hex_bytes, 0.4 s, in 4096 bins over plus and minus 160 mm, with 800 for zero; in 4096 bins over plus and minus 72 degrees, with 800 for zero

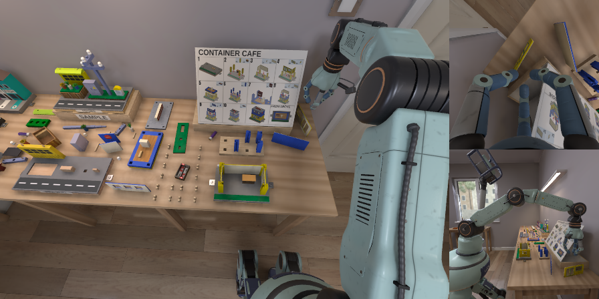R 347 532 555, 0 100 -1, -98 -1 -17, 24, tips 0 -20 146, 17 10 146, -17 10 147. Base. Camera 1448, 0 84 54, 100 0 0

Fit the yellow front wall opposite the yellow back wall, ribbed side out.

7F57F7AA87FC8057FAD4C800800800800800800800800800800800800
